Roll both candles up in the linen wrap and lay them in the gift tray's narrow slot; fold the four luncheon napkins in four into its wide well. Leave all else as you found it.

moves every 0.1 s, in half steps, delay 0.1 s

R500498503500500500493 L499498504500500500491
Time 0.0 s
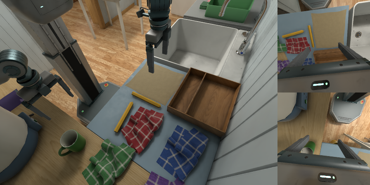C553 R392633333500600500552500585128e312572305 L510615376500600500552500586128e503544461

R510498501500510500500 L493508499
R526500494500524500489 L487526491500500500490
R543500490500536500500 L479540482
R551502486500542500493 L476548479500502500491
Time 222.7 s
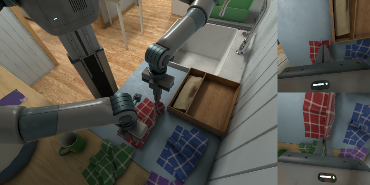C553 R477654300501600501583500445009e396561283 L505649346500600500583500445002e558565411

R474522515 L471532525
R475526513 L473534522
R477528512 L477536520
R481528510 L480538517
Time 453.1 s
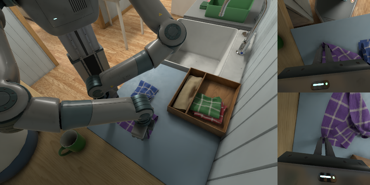C553 R490668307501600500538500592008e414564292 L447668333500600500557500582007e520580371

R499504502500500500497 L500504503500500500497
hold
hold
hold
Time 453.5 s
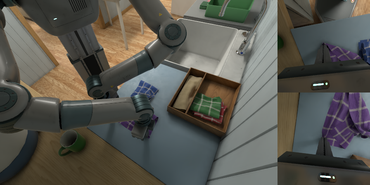C553 R490668307500600500538500592002e414564292 L447668333500600500557500582002e520580371

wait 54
R491488492500512500500 L503488505501506498500
R486472483500522500500 L506472511501514498500
R483458474500530500500 L510458513500522500500
R481450476500532500500 L510450516500524500500
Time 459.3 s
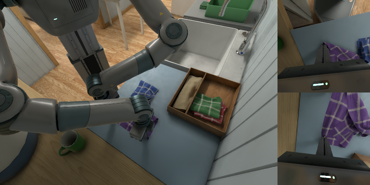C553 R488665305500600500547500588002e412562290 L448664334500600500562500578002e521577370

R480450477500532500500 L511450518500524500500e525458495
R481450479500532500500 L514450517500524500500e525456495
R481450479500532500500 L517450517500524500500
R481450479500534500500 L518450518500524500500
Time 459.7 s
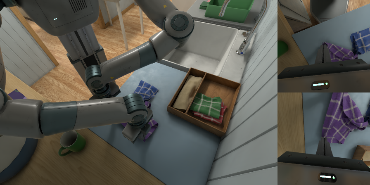C553 R485656301501600500563500578002e407557286 L450656336500600500573500569002e526570370

R480450480500538500500 L520448520500530500500
R477446480500542500500 L521448521501534498500
R473446482502544501500 L526446522501540498500
R468446485502546501500 L527446524501540498500
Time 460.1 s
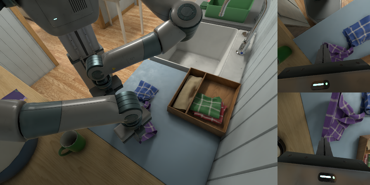C553 R482648297501600500579499561002e402552282 L454647339500600500584500554002e531563370

R464446487502546501500 L533446523500542500500
R462444489500546500500 L536444523500542500500
R463444494500546500500 L536444523500542500500e538440517
R463444497500546500500e465466483 L537444521501540498500e535440517
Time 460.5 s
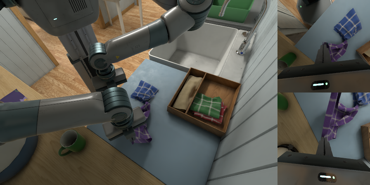C553 R475639295501600500593499537002e395547279 L460638343500600499595500531002e537554373

R465444501500546500500 L537446519501540498500e534442519
R465448507502546501500 L537448516501540498500e534444522
R468448512502546501500 L535448514502542501500e534442524
R470450516502546501500 L535448514502544501500e530448526
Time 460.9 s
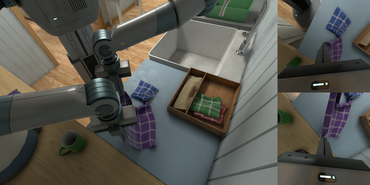C553 R470630295501600500599499511002e389542276 L466629345500600499600500508002e543544376

R469450518500546500500 L535450512500546500500e532446527
R466450521500548500500 L536450510500546500500e526452528
R463450524500548500500 L538452509501544498500
R462450523502548501500 L537450506501544498500
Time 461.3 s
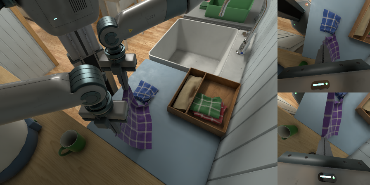C553 R464621298501600500599499483002e383537275 L473621347500600500598500481002e548535381

R461452524502546501500 L539452504501544498500
R458454524502546501500 L540452503500544500500
R457454526502546501500 L540454503500544500500
R459456526500544500500 L537456503500542500500
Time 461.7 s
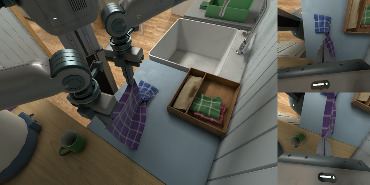C553 R458614302501600500590499457002e378534274 L479613347500600500590500457002e552528386

R470468519500532500500 L526468501500530500500
L513482500
R493494505 L504494501501506498500
hold
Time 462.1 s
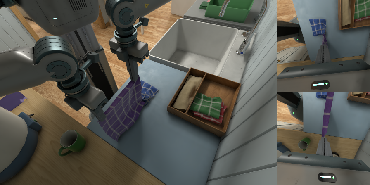C553 R454610304501600500583499445002e375532273 L483609347500600500583500445002e554525390

R499498502500500503500
hold
hold
hold
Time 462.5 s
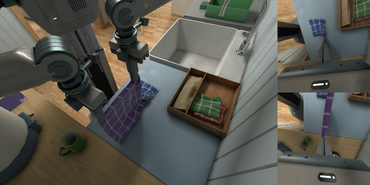C553 R454610304500600500583500445002e376532273 L483609347500600500583500445002e554525389

hold
hold
hold
hold
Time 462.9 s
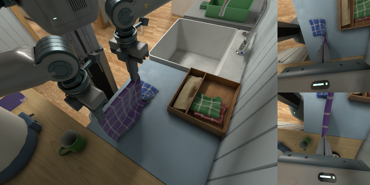C553 R454610304500600500583500445002e376532273 L483609347500600500583500445002e554525389

hold
hold
hold
hold
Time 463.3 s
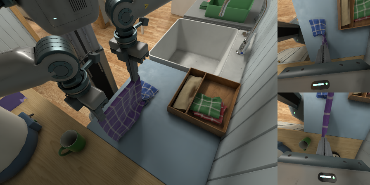C553 R454610304500600500583500445002e376532273 L483609347500600500583500445002e554525389

hold
hold
hold
hold
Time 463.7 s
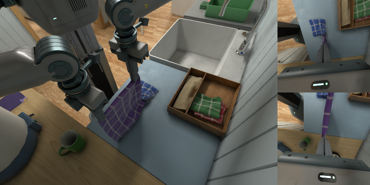C553 R454610304500600500583500445002e376532273 L483609347500600500583500445002e554525389

hold
R496486505 L496488505
R493474508 L495476506
R492464509 L492466509
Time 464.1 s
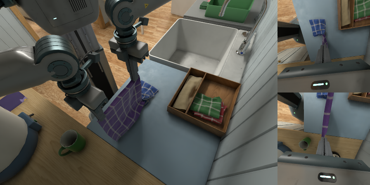C553 R454608305500600500583500445002e375531273 L483608347500600500583500445002e554524389

R492462509 L491466511
R495472506 L493476508
R496486505
L499496502
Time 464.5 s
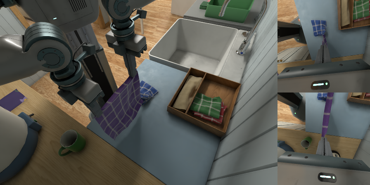C553 R453603306500600500583500445002e375528273 L481604348500600500583500445002e554521389

hold
hold
hold
hold
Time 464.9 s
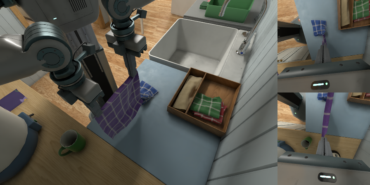C553 R453604305500600500583500445002e375528273 L482604348500600500583500445002e554521389

hold
R499498504
hold
hold
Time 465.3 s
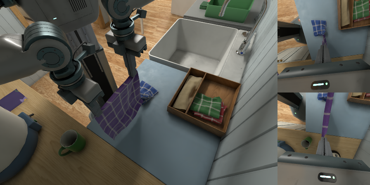C553 R453603306500600500583500445002e375528273 L481604348500600500583500445002e554521389

hold
hold
hold
hold
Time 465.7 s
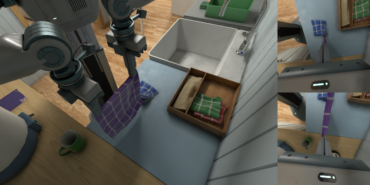C553 R453603306500600500583500445002e375528273 L481604348500600500583500445002e554521389

hold
hold
hold
R504516498 L504514498
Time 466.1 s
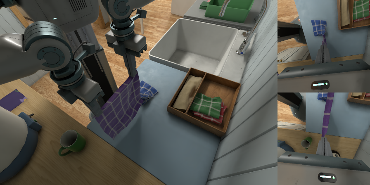C553 R453603306500600500583500445002e375528273 L482604348500600500583500445002e554521389

R511530494 L511528494
R522536487 L522534487
R530530481 L530528481
R539520476498500499500 L539522476e513510519
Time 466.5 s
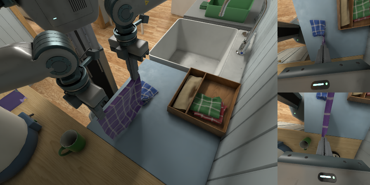C553 R456609304500600501583501445002e377531274 L485608346500600501583500445002e554524390

R545516473e533508505 L545516473e511506518
R550514469 L550514469497500500500e513504522
R553512466 L552512468
R553520466 L554520468
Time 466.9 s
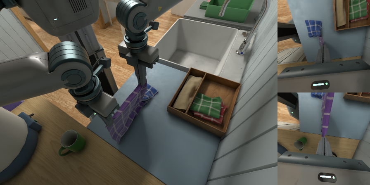C553 R464612298500600500583500445002e383533275 L493611341500600500583500445002e556525394

R553524466 L553524466
R552530468 L553530466
R550534467 L550534467
R547536470 L547538470
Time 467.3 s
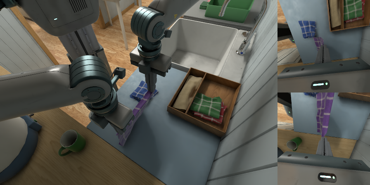C553 R473617292500600501583500445002e390536276 L502616335500600500583500445002e558528396

R543538471 L543538471
R539542476 L541540474
R535542478 L535540478
R523530486 L523530486
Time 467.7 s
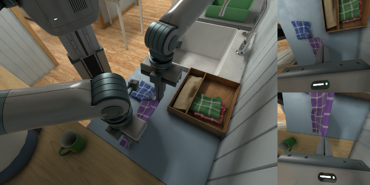C553 R480624288500600500583500445002e397540279 L509624330500600500583500445002e558533396

hold
R501502498
hold
L496498502
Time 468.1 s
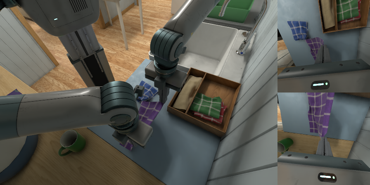C553 R482626287500600500583500445002e398542279 L511626329500600500583500445002e558534396

hold
hold
hold
R498498499 L497498500
hold
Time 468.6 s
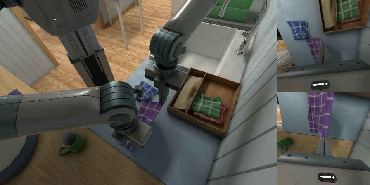C553 R482626287500600500583500445002e398542279 L511626329500600499583500445002e558534396

hold
hold
R502500501 L507500495
R503502500 L515502489
R506504500 L522502484
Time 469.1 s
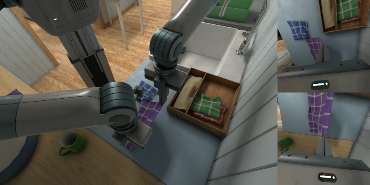C553 R482626286500600500583500445002e399542279 L511626328500600499583500445002e558534396

R507506498 L526502483
R507506498 L526500483e495496490
R507506498 L526502483e495496490
R507506498 L526500483e495498490
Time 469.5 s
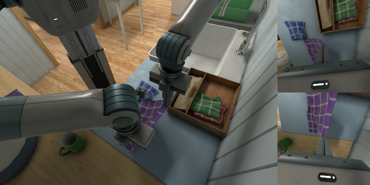C553 R484627286500600500583500445002e400543280 L516627325500600500583500445002e557534395

R504504498 L524502484e497504495
R503502500 L518500489e497504495
R500500500 Le497504495
hold
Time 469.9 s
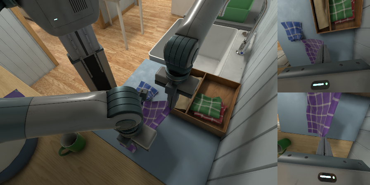C553 R485628285500600500583500445002e401543280 L520627322500600500583500445002e557534395

hold
hold
hold
R511524494 L488530508
R525550487 L478562516
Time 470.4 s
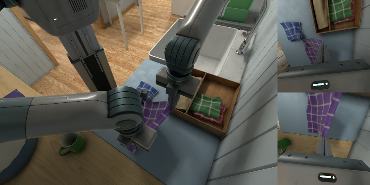C553 R485628285500600500583500445002e401543280 L520627322500600499583500445002e557534395

R527568487 L468582522
R523566488 L466578524
R514556493 L462564525
R503544500 L457552529
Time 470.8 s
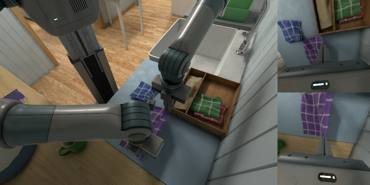C553 R490640282500600500583500445002e407551284 L515641326500600500583500445002e556543394

R488532511 L454536529
R469522521 L451526532
R455518530 L450516533e491514489
R445516537 L450514533
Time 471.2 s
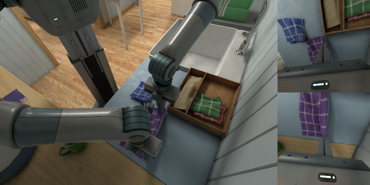C553 R486645285500600500583500445002e404553284 L507647331500600499583500445002e555547394

R446518538 L454516529
R451520532 L458520527
R460524529 L462524525
R461528527 L465526525
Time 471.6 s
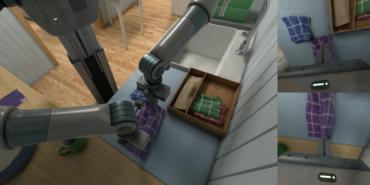C553 R478649290501600500583499445002e397555281 L500650336500600499583499445002e554550393

R458534530 L461530527
R454538532 L457532529
R453542533 L455534530
R455542530 L458536530
